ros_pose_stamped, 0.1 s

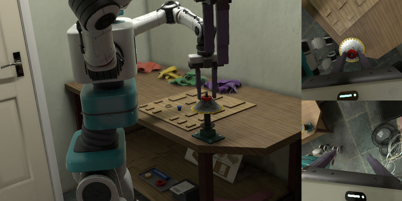R 333 -426 460, 0 0 -100, 0 -100 0, 128. L 410 93 181, -1 0 -100, 100 0 -1, 47. Base. Camera 136 -1299 650, 4 95 -32, 99 -6 -8
right_pose: {position: {x: 0.3327, y: -0.4255, z: 0.4603}, orientation: {x: 1.000, y: 0.000, z: 0.000, w: 0.001}}
right_gripper: {position: 0.1280}
left_pose: {position: {x: 0.4101, y: 0.0925, z: 0.1809}, orientation: {x: -0.708, y: -0.706, z: 0.001, w: 0.004}}
left_gripper: {position: 0.0470}
base: {forward: 0.0000, left: 0.0000, turn_left: 0.000}

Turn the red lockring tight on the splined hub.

right_pose: {position: {x: 0.3327, y: -0.4256, z: 0.4604}, orientation: {x: 1.000, y: 0.000, z: 0.000, w: 0.001}}
left_pose: {position: {x: 0.4101, y: 0.0926, z: 0.1809}, orientation: {x: -0.709, y: -0.706, z: 0.001, w: 0.004}}
left_gripper: {position: 0.0290}
base: {forward: -0.0001, left: 0.0000, turn_left: 0.000}
